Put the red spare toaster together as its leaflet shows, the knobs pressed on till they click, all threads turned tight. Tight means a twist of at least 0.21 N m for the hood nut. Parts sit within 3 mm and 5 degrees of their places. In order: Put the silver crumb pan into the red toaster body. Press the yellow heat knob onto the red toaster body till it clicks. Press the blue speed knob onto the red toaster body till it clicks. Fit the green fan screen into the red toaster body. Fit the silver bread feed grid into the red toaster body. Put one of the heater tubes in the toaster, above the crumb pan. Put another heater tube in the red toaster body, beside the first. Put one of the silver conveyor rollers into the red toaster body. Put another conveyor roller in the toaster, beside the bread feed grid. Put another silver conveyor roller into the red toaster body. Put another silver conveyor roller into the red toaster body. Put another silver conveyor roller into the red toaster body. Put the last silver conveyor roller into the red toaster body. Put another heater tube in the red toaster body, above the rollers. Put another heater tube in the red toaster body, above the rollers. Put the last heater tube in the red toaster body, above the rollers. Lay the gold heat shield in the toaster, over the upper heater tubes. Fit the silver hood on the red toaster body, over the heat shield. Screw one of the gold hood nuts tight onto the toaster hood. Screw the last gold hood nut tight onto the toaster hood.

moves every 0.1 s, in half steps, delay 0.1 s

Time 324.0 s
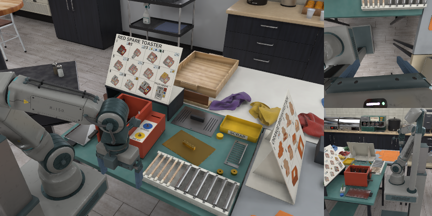C536 R473662377501600499590499457110e386588384

hold
R499494507
R499486519502500499500e495498507
R500468541505500497500e490494522
R500452564509500495500e485498518
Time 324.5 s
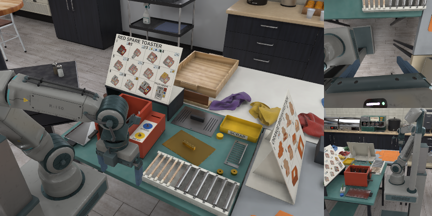C536 R473659381502600501590499457110e385588386

R498438582513500495500
R498432589513500495500
R500428592513500495500e489500509
R500428597513500495500e494498513
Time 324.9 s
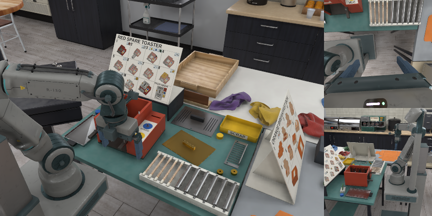C536 R473646399506599509590499457110e381588387

R499428595515502494500
R500428592516500496500
R501428594516500496500
R502430596515500494500
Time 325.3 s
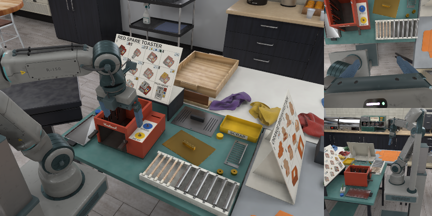C536 R473631418510598519590500456110e382588389

R499430595515500494500
R498428593515500494500
R499432588513500495500
R500442576511500496500
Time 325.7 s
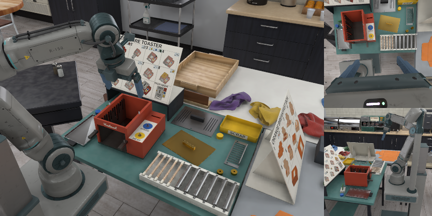C536 R473617437514595528590499456110e385586391

R500456557510500497500
R501472538
R500484521503500498500
hold
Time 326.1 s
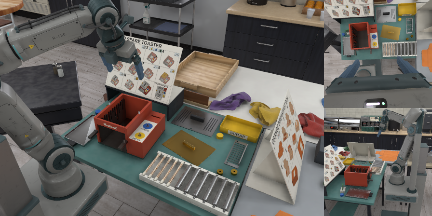C536 R473610446516594532590500456110e387585394

hold
hold
hold
hold
B499500500
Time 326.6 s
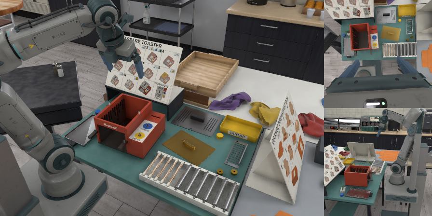C536 R472610446516593532590500456110e387585393

B493500498
B482500495
B468500491
B456501487
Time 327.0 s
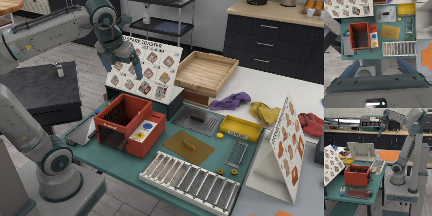C536 R470610440516593532589500455110e384585388

B446501484
B438501483
B433501484
B431501482
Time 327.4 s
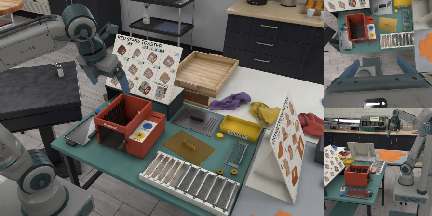C536 R461610415518593531587500451110e373585367

B432501481
B435501482
B440501483
B448501486
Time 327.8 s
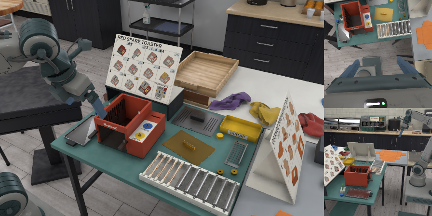C536 R449610387519593530585500447110e359585345

B459501489
B471500493
B484500497
hold
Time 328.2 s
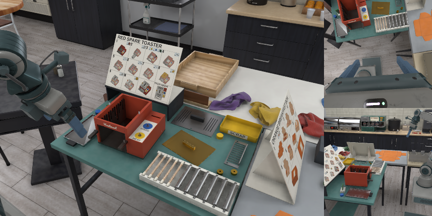C536 R443610374520593530583500445110e351585334

hold
hold
hold
hold
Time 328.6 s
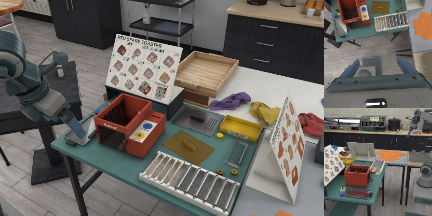C536 R443610375520593530583500445110e351585334

hold
R496510509500500500465
R491522521498500501500
R482542540497500502500
R474558556495498503500
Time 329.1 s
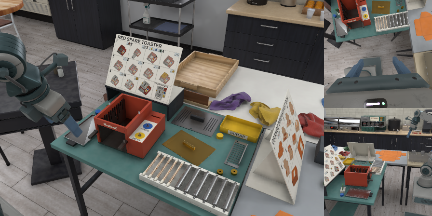C536 R442613378520594529583500445075e350585334

R469570566495498503500
R467572572495498503500
R465574573495498503500
R465574573494498506500
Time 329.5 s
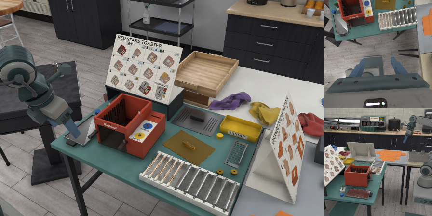C536 R436627391517595526584499446075e349585334

R467576572494500506500
R468576573495500503500
R468574573495498503500
R465574573495498503500
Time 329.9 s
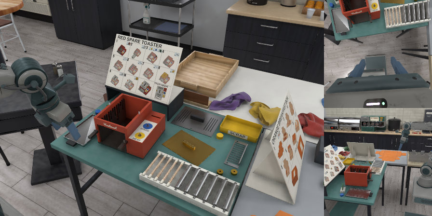C536 R429642406515597522584499446075e353584338

R467574572496498505500
R467574572495498503500
R467574572495498503500
R468574573495498503500
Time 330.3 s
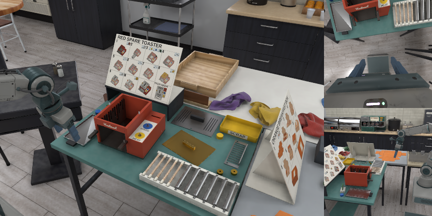C536 R422658421512598518585499447075e361581346

R467574572496500505500
R468574573496500505500
R466574574495498503500
R466574574495498503500
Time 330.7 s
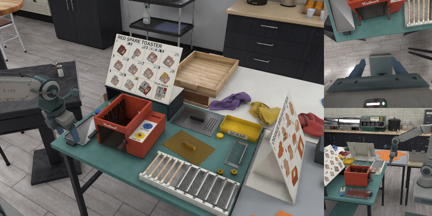C536 R415673436509599514585500448075e373580359

R467574572495498503500
R468574573496498505500
R468574573496498505500
R468574573495498503500
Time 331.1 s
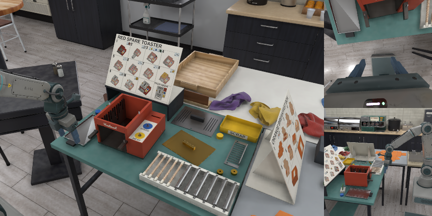C536 R408688451506599510586500449075e386583376

R468574573495498503500
R466574574495498503500
R465574573495500503500
R467574572495500503500
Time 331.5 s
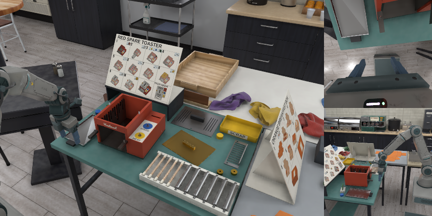C536 R402704466504600505587499450075e393592396

R468574573496498505500
R468572573496498505500
R470564565497498502500
R475554553497498502500
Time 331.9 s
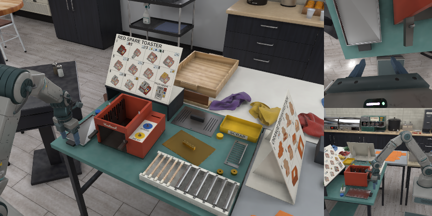C536 R395719481501600501587500451075e396604415

R482538538
R491524524
R495510512
hold
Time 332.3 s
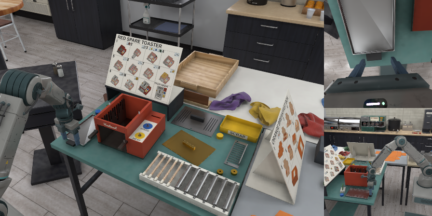C536 R392726488500600500587500451075e395610421

hold
hold
hold
R494506506
R488514511500498500500
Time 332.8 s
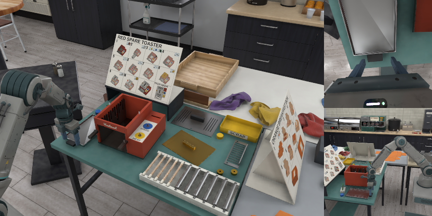C536 R391727489500600500587500451075e395610421

R488520511
R494524506
R501522502
R501520502
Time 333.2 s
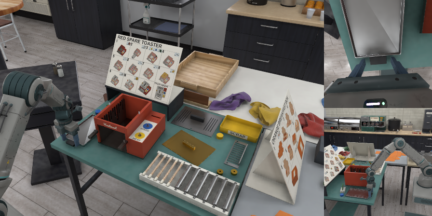C536 R390731490500600500588500452075e395613424

R500512500
hold
hold
R500498500500500500464
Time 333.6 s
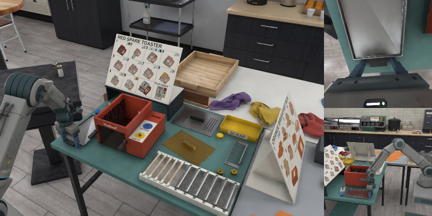C536 R390733490500600500588500452075e395614425

R500500500
hold
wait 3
R500484500
R500468496
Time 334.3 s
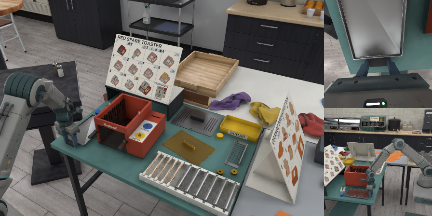C536 R390733490500600500588500452049e395614425

R494446481500492500500
R484434461502482499500
R480428449502476499500
R478436446500474500500
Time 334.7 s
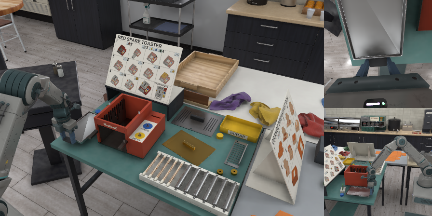C536 R388722485500600500591500459049e393605416

R482454457500480500500
R489472472500488500500
R495486487500494500500
R500496496
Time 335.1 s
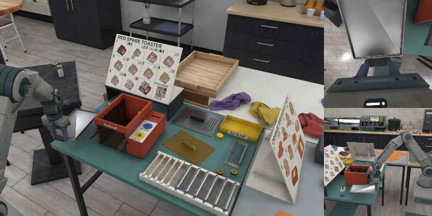C536 R384713477500600499596500471049e392599409

hold
hold
R500498500
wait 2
R499500487502502499500
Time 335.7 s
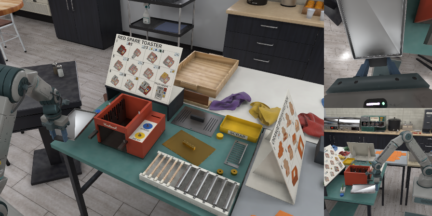C536 R384713477500600499596500471049e392599409

R497502470
R493506444504506500500
R491508424503508501500
R492510413502510499500
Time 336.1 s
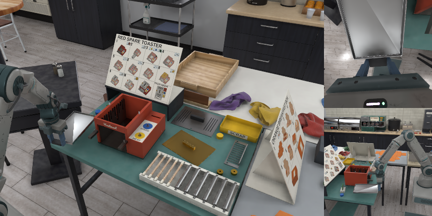C536 R383715467500600500595500468049e391595403

R491510411500508500500e491472452
R490510409500508500500
R493510407500508500500
R499512409502510499500
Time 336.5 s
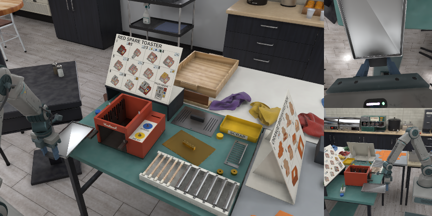C536 R381717449500600500593500462049e388589393

R512514412502512499500
R535514425500512500500
R557512438500510500500
R576512459500510500500
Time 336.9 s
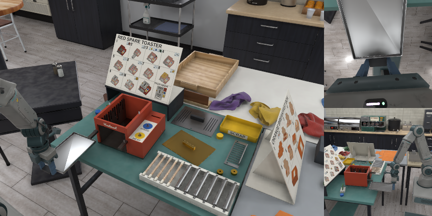C536 R387720433500600500589501455049e388586386

R585510475502510499500
R588510484499510498500
R585508491501510497500
R568512498
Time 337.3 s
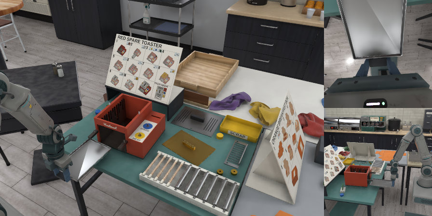C536 R405722429500600500586500449049e395587385

R550516506502504499500
R533518513
R523518519
R514512524
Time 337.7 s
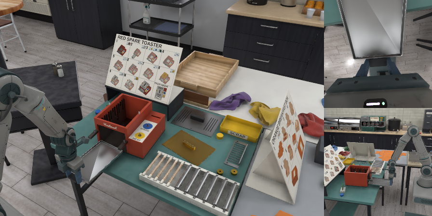C536 R413726431500600500585500447049e401591389

R508504526
R501498522
R499498519502498499500
R504498519
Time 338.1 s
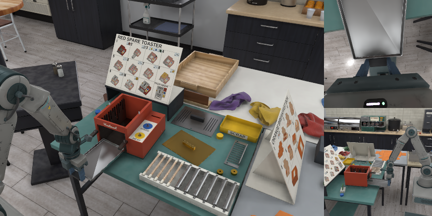C536 R414727435500600500585500447049e402592392

R509498516502496499500
R508498509
hold
hold
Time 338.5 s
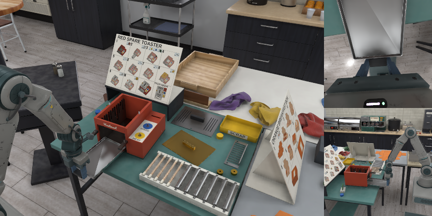C536 R415727437500600500585500448049e402593393

R509500508502494499500
R520500514502490499500
R530502524502486499500
R536500530502486499500
R540500542503488501500
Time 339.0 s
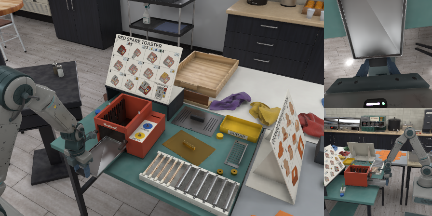C536 R420727440500600500588500452049e406595394

R542500550503488501500
R540502558
R534502564e528530528
R531500567e526532529
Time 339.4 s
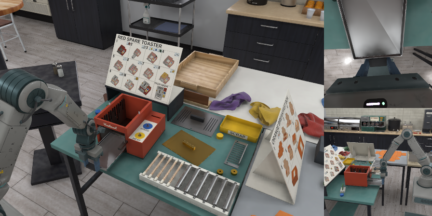C536 R428728451500600500590500457049e412600399

R531500567
R530500566
R528502560
R520500546
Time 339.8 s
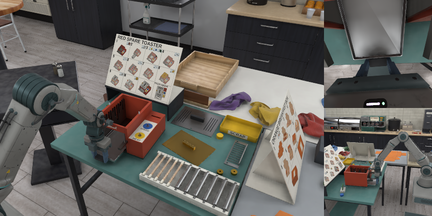C536 R434728464500600500590500457049e416607405

R512500530502500499510
R504500516500500500509
hold
hold
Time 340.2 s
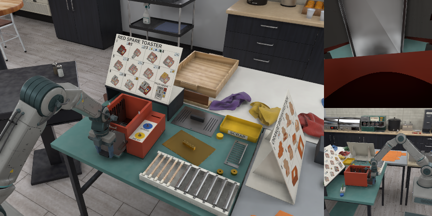C536 R436728469500600500590500457058e417609408

hold
hold
R504500502510500497500
R506500506517500493500
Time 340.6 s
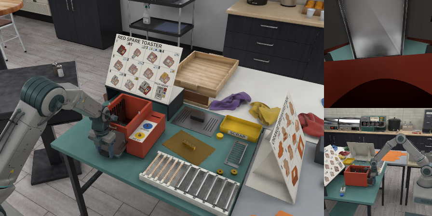C536 R436729469500600500590500457058e417609407

R508500509525500488500
R508500514531500485500
R509500520531500485500
R512498525529500486500
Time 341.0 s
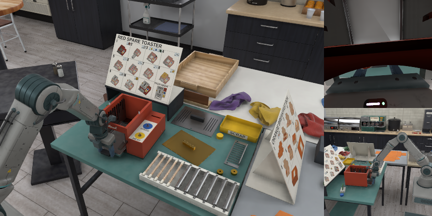C536 R438729472509598519590500457058e414605405

R517500534529500486500
R520500539529500486500
R518500536524500489500
R513500527518500492500
